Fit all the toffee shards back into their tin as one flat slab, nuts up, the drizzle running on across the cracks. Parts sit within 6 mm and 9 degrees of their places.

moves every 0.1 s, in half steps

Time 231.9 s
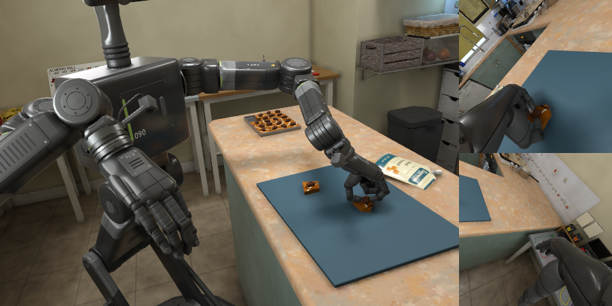C525 R466583362500600500579500439096t515488623i521606624m504606625r487607622l472604602e381570351 L576634440500600500401500514009t517471606i518438608m506457574r490460566l479461560e546566521

Lt501497500i501505500
Lt500496500i501505500
Lt500496500i501505500
Lt500501499i500501499
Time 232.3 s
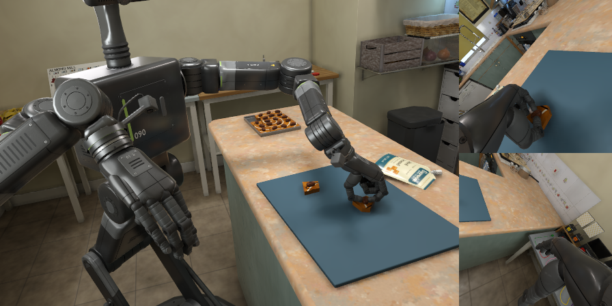C525 R466583362500600500579500439096t515488623i521606624m504606625r487607622l472604602e381570351 L576634440500600500401500514003t518468607i519442609m506456574r490460566l479461560e546566521

L499490504t500498498i500503497m500500499r500500499l500499499
L499478504t501495497i501506496m500500497r500500497l500500497
L500464517500494500500t501492497i501507497l501500497
L497454544500482500500t500494497i501507497m500500497r500500497l501500497
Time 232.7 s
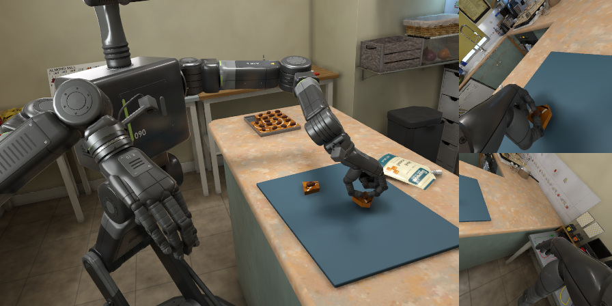C525 R466583362500600500579500439096t515488623i521606624m504606625r487607622l472604602e381570351 L576629442500600500401500511003t518467606i519443608m506456571r490460563l479461557e546565522

L494456581500468500500t500492496i501509496m500500497r500500497l501499497
L492466614498454499500m500500497r500500497e493482572
L491482635499446502500m500500497r500500497l500500498e488488581
L490492639499442502500m500500497r500499497l500500498e483492581
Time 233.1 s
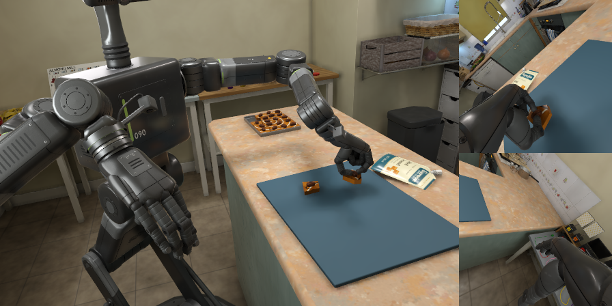C525 R466583362500600500579500439096t515488623i521606624m504606625r487607622l472604602e381570351 L575624463500600500402500481002t518467607i518443608m506456567r490460560l479460554e545562535

L488498643502442501500
L487502642502442501500m500500497r500499498l500499498
L483500641502442501500
L481500640500440500500
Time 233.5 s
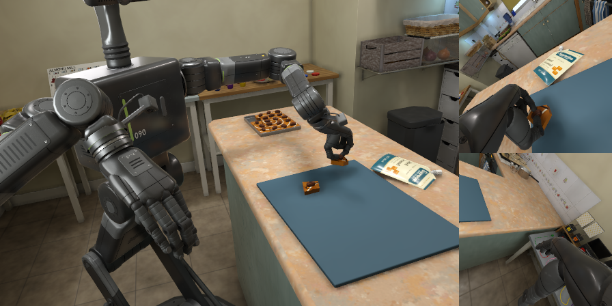C525 R466583362500600500579500439096t515488623i521606624m504606625r487607622l472604602e381570351 L572624489500600500416500446002t518467607i518443608m506456564r490459557l479459552e540562551

L476500640500440500500m500499498r499499499l500499499
L475500640500440500500
L471498636501442503500
L468498635501442503500r500498499
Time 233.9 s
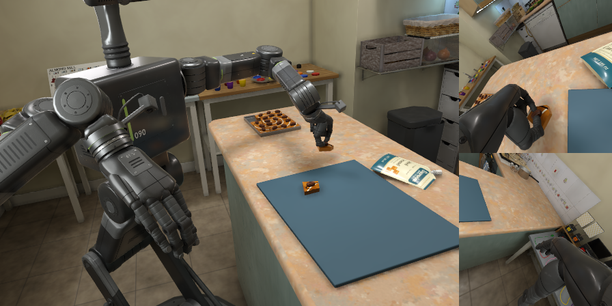C525 R466583362500600500579500439096t515488623i521606624m504606625r487607622l472604602e381570351 L567624516500600499443500418003t518467607i518443608m506455563r490458557l478459551e531561567

L464498634502440501500
L460500632502440501500
L458500632502440501500
L455498630500442500500
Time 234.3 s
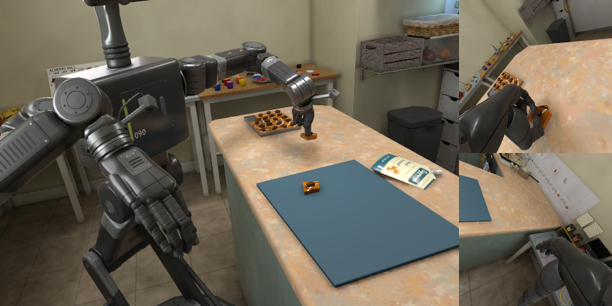C525 R466583362500600500579500439096t515488623i521606624m504606625r487607622l472604602e381570351 L559624542500600500479500402003t518467607i518443608m506455563r490457556l478459551e518559581

L449498628500442500500e417486563
L445498627500440500500e414490556
L442498624501440503500e411494551
L440498625501440503500
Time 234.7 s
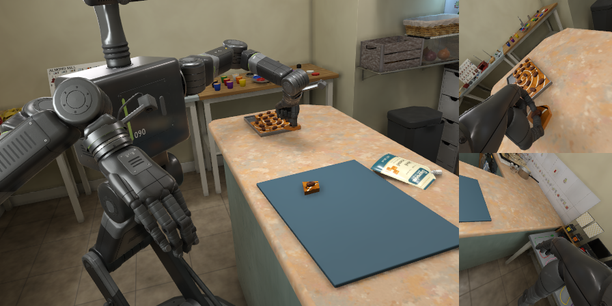C525 R466583362500600500579500439096t515488623i521606624m504606625r487607622l472604602e381570351 L548624566500600499519499402003t518467607i518443608m506455563r490457556l478459551e501556592

L435500619501444503500e412478536
L433500618500444500500e415460529
L432496618502442501500e425452519
L432496618502442501500
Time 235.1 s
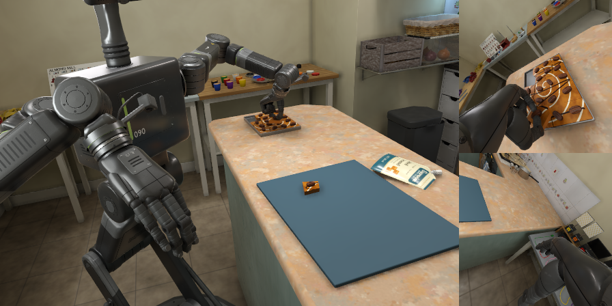C525 R466583362500600500579500439096t515488623i521606624m504606625r487607622l472604602e381570351 L535624590500600499554500416003t518467607i518443608m506455563r490457556l478459551e485550598

L428498614502442501500
L428500614500444500500
L432504605500448500500e442496507
L439512591500454500500e458502504
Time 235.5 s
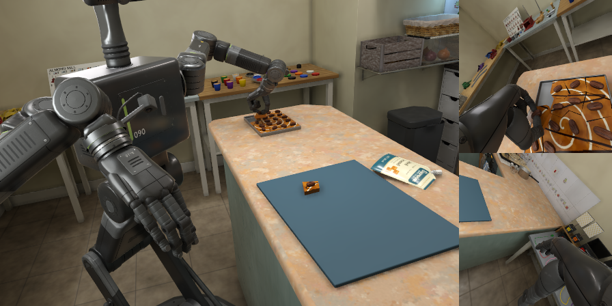C525 R466583362500600500579500439096t515488623i521606624m504606625r487607622l472604602e381570351 L522625611500600499581499441003t518467607i518443608m506455563r490457556l478459551e472546599

L454518566502466501500e473510503
L472520541502478501500e493508502
L489514517502490501500e497508501
L497506503e500500500
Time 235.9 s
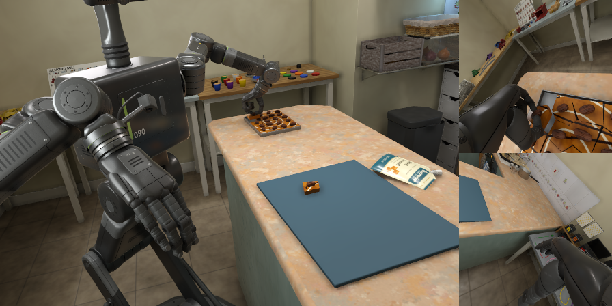C525 R466583362500600500579500439096t515488623i521606624m504606625r487607622l472604602e381570351 L517629619500600500588500453003t518467607i518443608m506455563r490457556l478459551e469548600

hold
hold
hold
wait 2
L502498494
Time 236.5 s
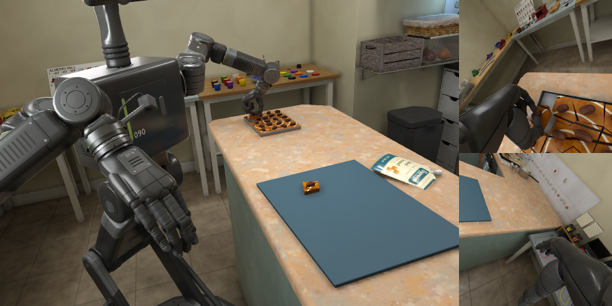C525 R466583362500600500579500439096t515488623i521606624m504606625r487607622l472604602e381570351 L516629619500600500588500452003t518467607i518443608m506455563r490457556l478459551e469548600

L503498492
hold
hold
hold
L503502497499502502500
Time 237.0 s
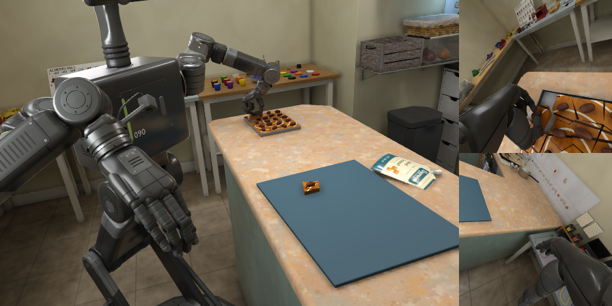C525 R466583362500600500579500439096t515488623i521606624m504606625r487607622l472604602e381570351 L517629619500600500588500452003t518467607i518443608m506455563r490457556l478459551e470548600

L504508495501506503500
hold
L501502496
hold
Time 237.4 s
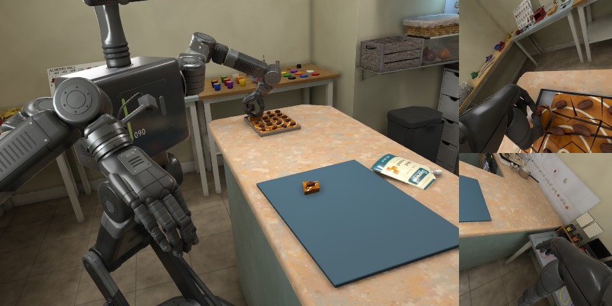C525 R466583362500600500579500439096t515488623i521606624m504606625r487607622l472604602e381570351 L517631618499600500587501450003t518467607i518443608m506455563r490457556l478459551e471548600

Lt499493496i502509495
hold
L501498498
L501498498502502501500
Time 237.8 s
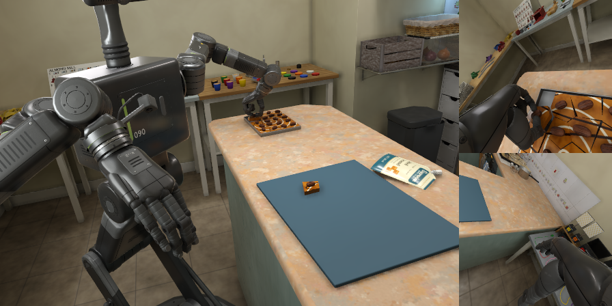C525 R466583362500600500579500439096t515488623i521606624m504606625r487607622l472604602e381570351 L517631618499600500587501450003t517467607i519443609m506455563r490457556l478459551e471548600

L501504498
L499510497
L499514497
L501514498
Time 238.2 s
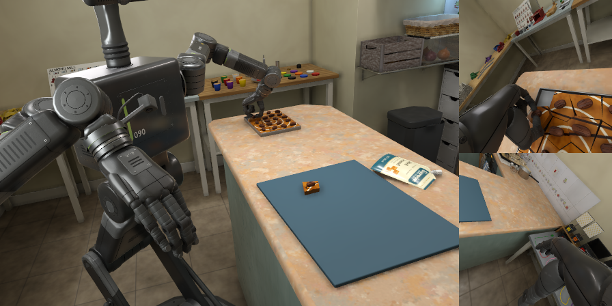C525 R466583362500600500579500439096t515488623i521606624m504606625r487607622l472604602e381570351 L517633619499600501586502449003t517467607i519442609m506455563r490457556l478459551e471548600

L501512496
L501508496
hold
hold
